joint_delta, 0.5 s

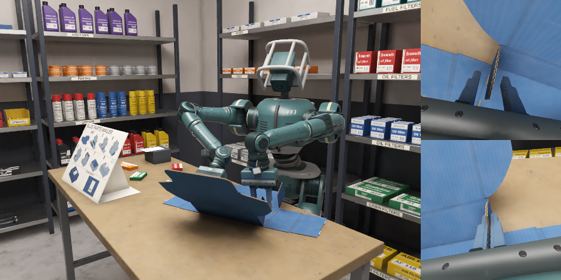R joints 102 27 -124 102 -156 60 109, 620 -122 869, 87 -1 -49, -1 -100 0, 2. L joints 97 5 -109 38 -76 88 36, 624 118 875, -1 10 -99, 8 -99 -10, 36. Torso joints 297. Base. Camera 1593 477 1303, -85 -48 -20, -49 87 -1

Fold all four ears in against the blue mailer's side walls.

R498500500500493503503498 L495501499502498494497464 B500500500
